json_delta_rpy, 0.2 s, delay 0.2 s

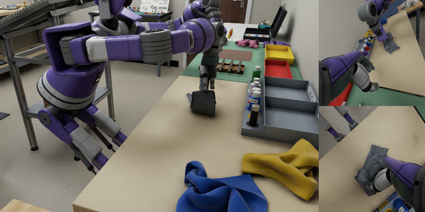R 528 -53 74, 17 -79 -59, -12 58 -80, 4, tips 15 36 125, 24 56 126, 6 55 125, -10 40 65. L 505 278 152, 0 0 -100, -57 82 0, 42, tips 15 -18 124, 24 -75 125, 6 -76 125, -10 -40 66. Base. Camera 665 -950 455, -30 84 -45, 94 33 0

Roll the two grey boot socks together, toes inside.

{"right": {"position": {"x": -2.7, "y": 8.7, "z": -5.4}, "rotation": {"roll": -0.1, "pitch": -0.1, "yaw": 1.9}, "grip": 0.01}}
